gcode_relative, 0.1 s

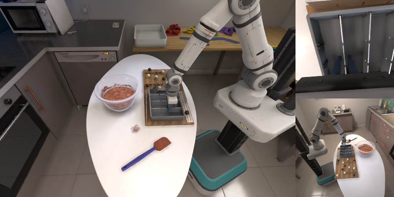R 444 -169 49, 0 0 -100, -40 -92 0, 16. Base. Camera 818 307 688, -32 -65 -69, -90 44 1

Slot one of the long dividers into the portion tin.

G91 G1 X0.0 Y0.0 Z0.4 A0.0 B0.0 C0.0 S17.5
